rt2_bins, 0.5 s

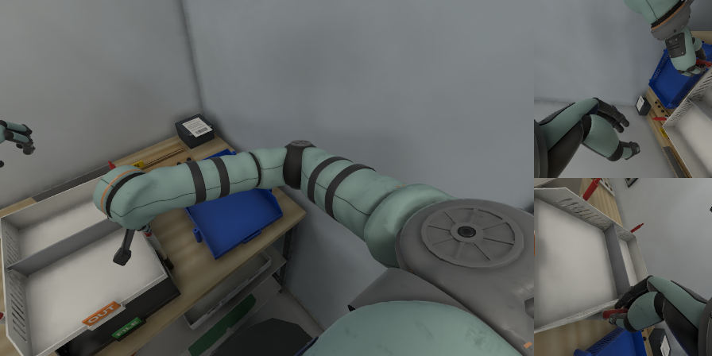R 445 15 213, 8 -22 -97, 83 56 -6, 5, tips 14 29 105, 17 49 104, 3 45 106. L 550 132 397, 55 5 -84, -27 95 -12, 28, tips 12 -19 105, 18 -60 106, 3 -60 105. Base. Head -34 46. Camera 75 -44 668, 55 -39 -74, -56 -83 2

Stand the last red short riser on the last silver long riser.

0 128 128 131 128 128 128 217 129 122 129 128 132 128 127 133 129 128 128 128 128 128 128 166 128 128 128 128 128 128 128 128 128 128 128 128 128 128
